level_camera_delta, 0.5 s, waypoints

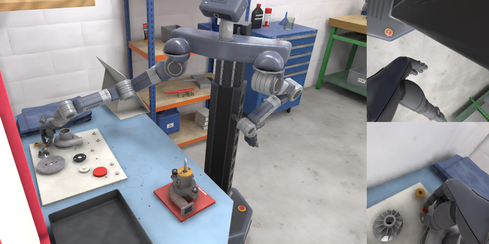R -642 837 1206, -17 97 -16, -84 -6 54, 5, tips 15 31 124, 16 58 126, 6 43 74, -10 40 66, -21 39 59. L 435 860 1381, 74 14 66, 27 -96 -10, 96, tips 15 12 123, 21 -106 124, 4 -106 125, -13 -107 122, -28 -104 102. Base. Camera 869, 2 50 86, 100 -3 0

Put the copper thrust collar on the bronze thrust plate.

R503477497500500500495t502519494i503485493m500500495r500500495l501501495 L501500499 B500500500
